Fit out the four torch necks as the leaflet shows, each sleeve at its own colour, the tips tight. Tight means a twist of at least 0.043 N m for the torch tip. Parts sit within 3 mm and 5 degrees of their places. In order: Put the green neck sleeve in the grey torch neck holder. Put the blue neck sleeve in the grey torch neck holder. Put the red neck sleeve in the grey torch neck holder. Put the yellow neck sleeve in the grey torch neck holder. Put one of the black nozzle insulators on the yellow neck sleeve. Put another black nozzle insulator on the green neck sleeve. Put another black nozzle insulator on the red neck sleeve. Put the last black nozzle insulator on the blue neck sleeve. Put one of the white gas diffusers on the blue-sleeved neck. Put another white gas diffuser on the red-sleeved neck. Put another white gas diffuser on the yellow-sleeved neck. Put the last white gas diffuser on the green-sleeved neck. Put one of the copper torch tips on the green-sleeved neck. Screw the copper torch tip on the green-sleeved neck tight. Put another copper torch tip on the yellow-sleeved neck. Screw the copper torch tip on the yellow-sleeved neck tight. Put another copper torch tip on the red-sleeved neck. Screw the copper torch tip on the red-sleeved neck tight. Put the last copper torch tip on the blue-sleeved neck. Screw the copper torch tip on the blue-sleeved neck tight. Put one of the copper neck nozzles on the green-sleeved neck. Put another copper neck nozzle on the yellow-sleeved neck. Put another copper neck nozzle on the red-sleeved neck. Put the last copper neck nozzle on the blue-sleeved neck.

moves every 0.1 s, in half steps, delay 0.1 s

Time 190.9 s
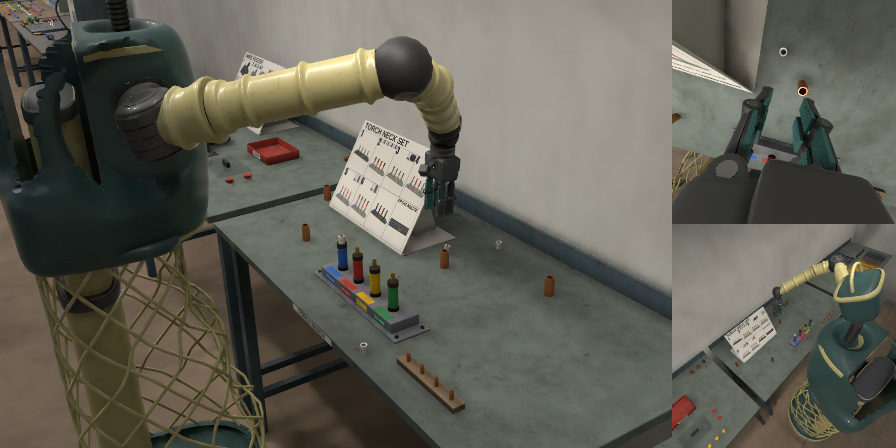C526 R560700686495600507548508413039e527583582

R557538528
R533554526
R509566524
R496564518
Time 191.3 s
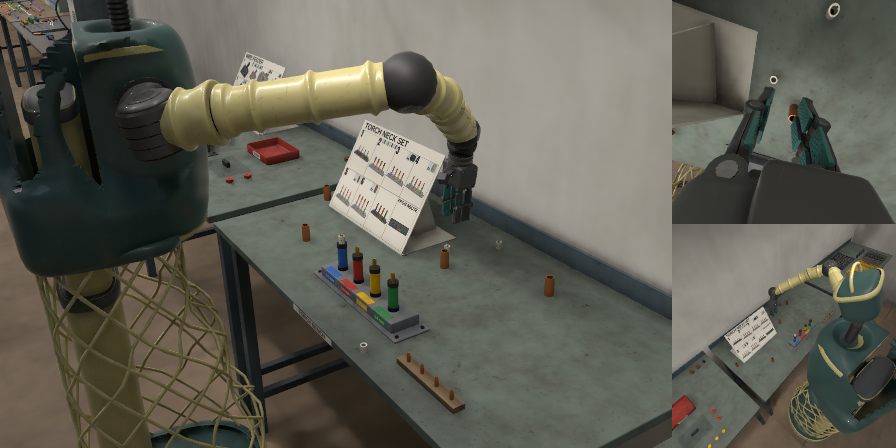C526 R570710691495600507549509413035e530592591

R491554516
R490544514
R490538514500500500504
R492528514
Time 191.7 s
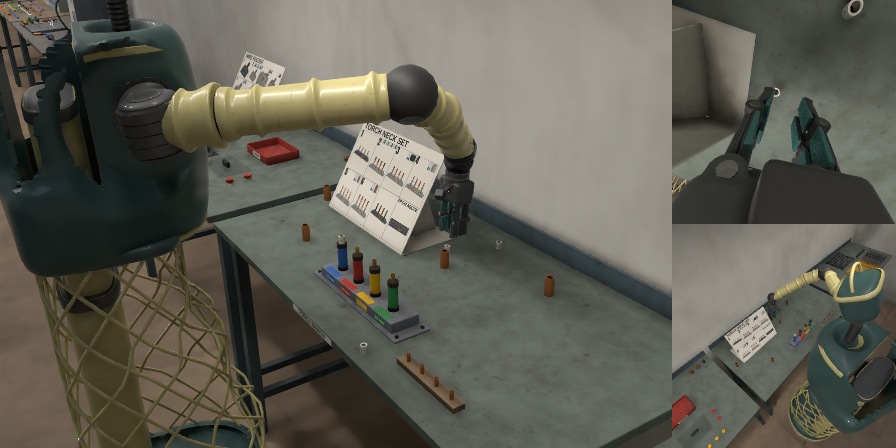C526 R569721695495600507549509413035e531599596

R492522512
R494518507501500497497
R496516506
R496512506
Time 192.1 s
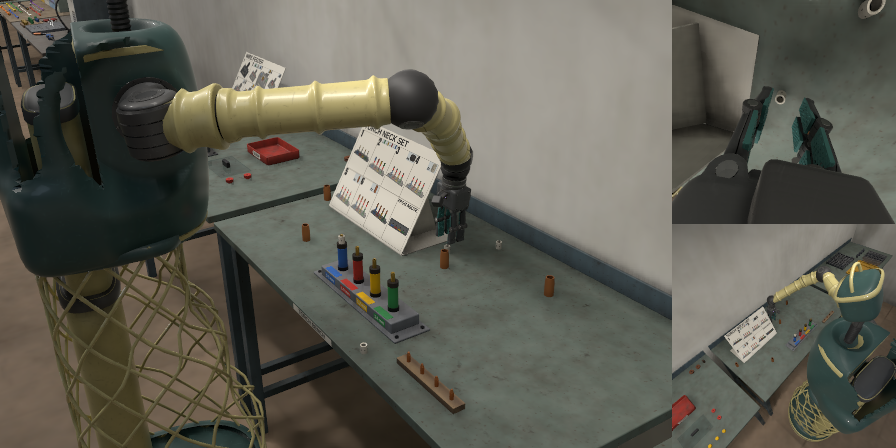C526 R567726697496600508549509413036e531603599

R498510505
R499506503
R497504503
hold
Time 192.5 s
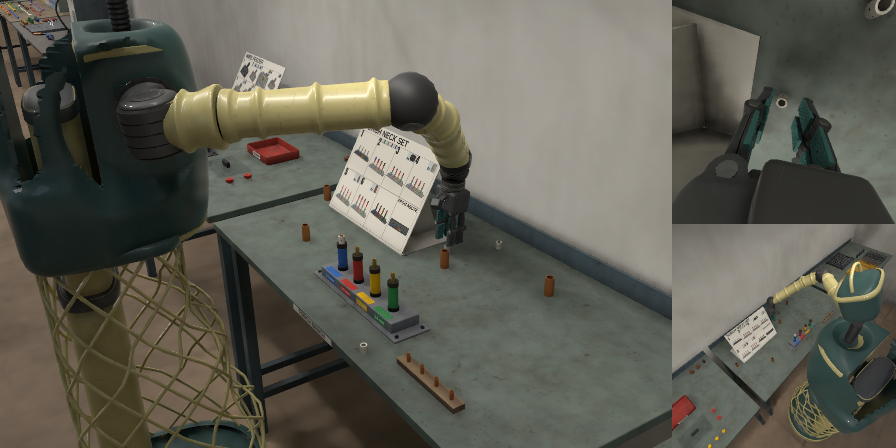C526 R567728698496600508549509413036e532604601

hold
R500500500
hold
R500502500
R496510501
R495518504500500500497
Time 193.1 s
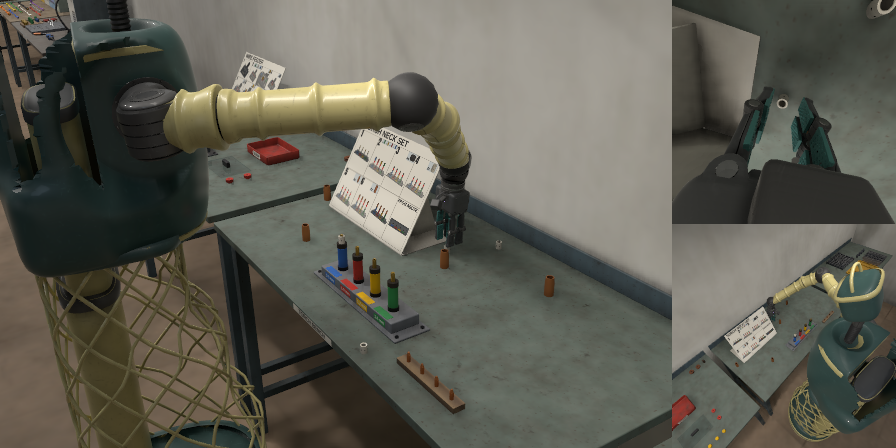C526 R567729698496600508549509413036e532604601

R498522505500500500507
R500524504
R498522501500500500497
R500518500500500500495
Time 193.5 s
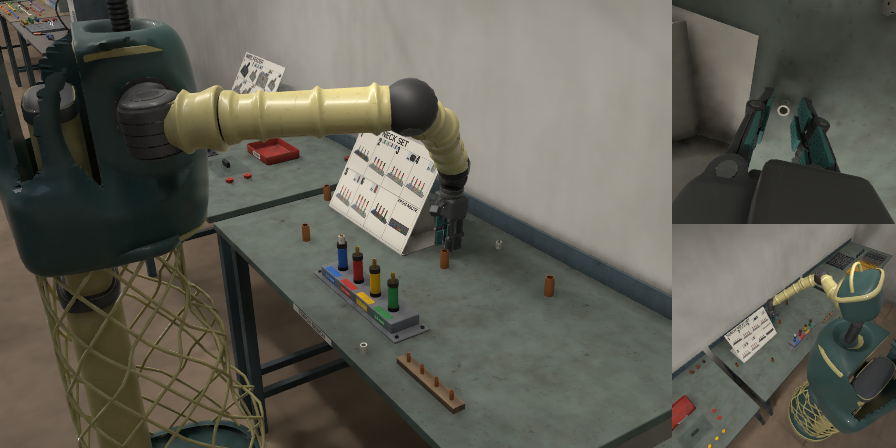C526 R566734699496600508549509413033e532608603

R500512500500500500505
R498508501
R498504501
hold
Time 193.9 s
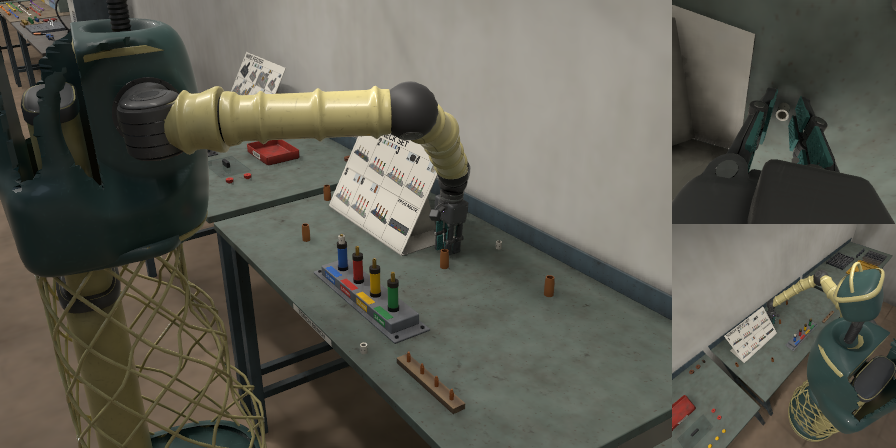C526 R566737699495600508549509413028e532610603

hold
hold
hold
R500500500500500500479
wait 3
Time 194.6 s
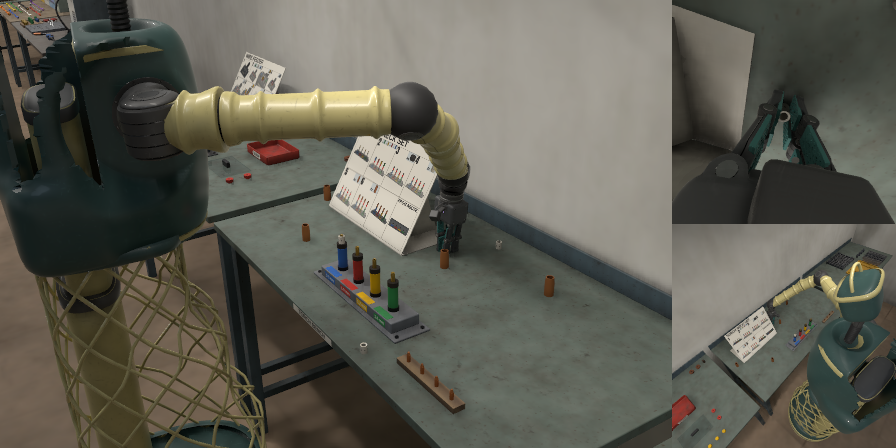C526 R566737699495600508549509413012e532610603

hold
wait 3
R500490500
R500478500
R501466497
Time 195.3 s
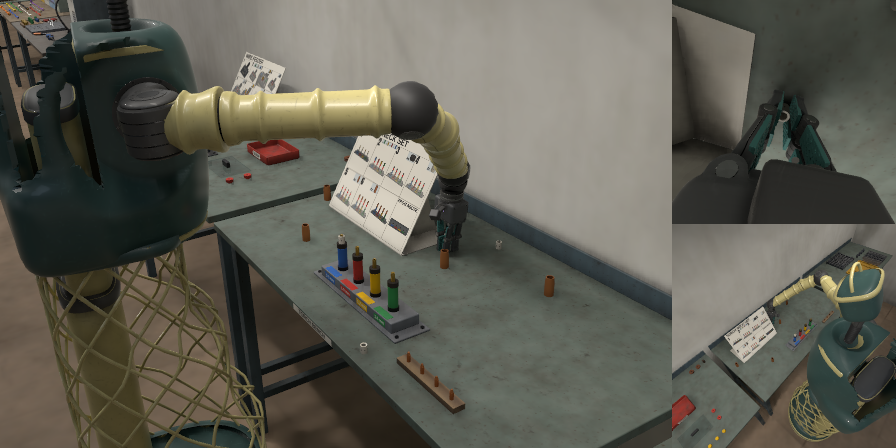C526 R566735699496600508549509413012e532610603

R500458496
R505446492e497462486
R510438486
R509432473
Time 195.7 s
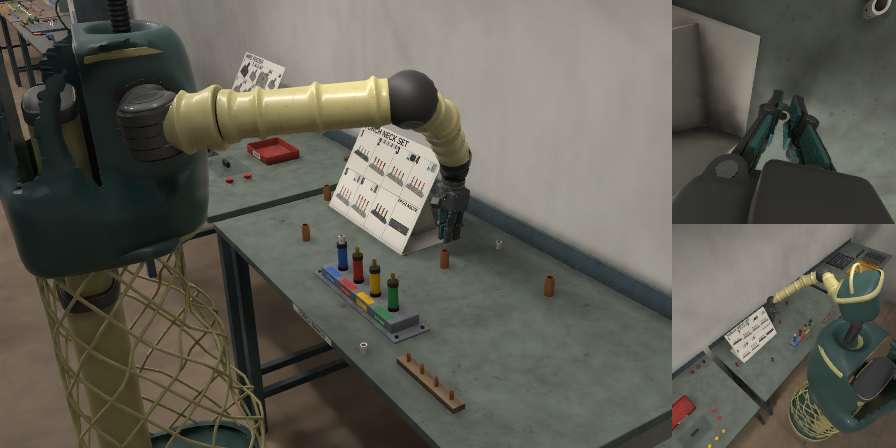C526 R567725697496600508549509413012e531603600

R506430464
R488436455
R470442454
R455448455
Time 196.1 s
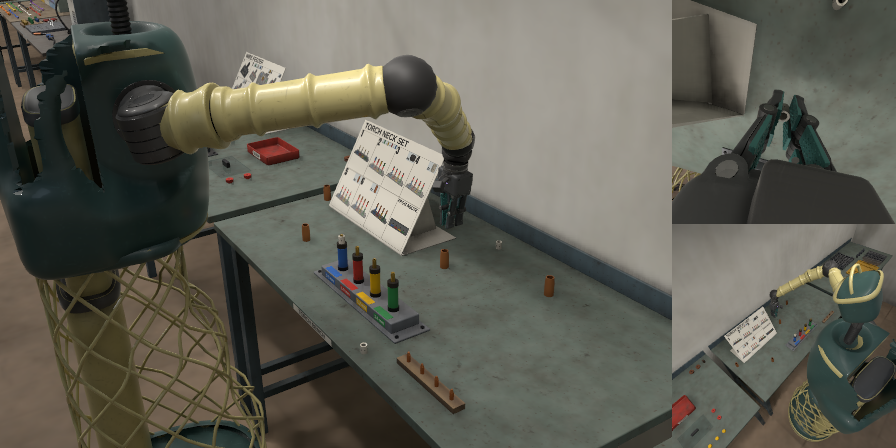C526 R566711688496600508549509413012e529593590

R446454458
R442458460498502501500
R442460458496504501500
R439464456496504501500
